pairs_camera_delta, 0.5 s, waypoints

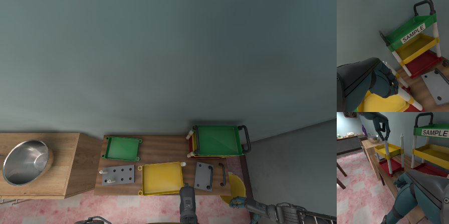R 381 535 719, -36 75 55, -71 -60 36, 96, tips 15 -12 123, 21 106 124, 4 106 125, -13 107 122. L 95 393 672, 2 33 94, -1 94 -33, 1, tips 14 -39 125, 24 -55 126, 6 -55 125, -10 -43 56. Base. Head 0 69. Camera 1078, 0 -36 -93

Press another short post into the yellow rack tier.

R: position x=+0 y=+0 z=+0 thumb thumb_x=+0 thumb_y=+0 thumb_z=+0 index index_x=+0 index_y=+0 index_z=+0 middle middle_x=+0 middle_y=+0 middle_z=+0 ring ring_x=+0 ring_y=+0 ring_z=+0 | L: position x=-1 y=+0 z=+1 rotation rx=+0.0 ry=-0.1 rz=+0.0 grip=+15 thumb thumb_x=+0 thumb_y=+11 thumb_z=+0 index index_x=+0 index_y=-10 index_z=-1 middle middle_x=+0 middle_y=-11 middle_z=+0 ring ring_x=+0 ring_y=+1 ring_z=+2 | base forward=+0 left=+0 turn_left=+0.0 | head pan=-0.2 tilt=+0.0
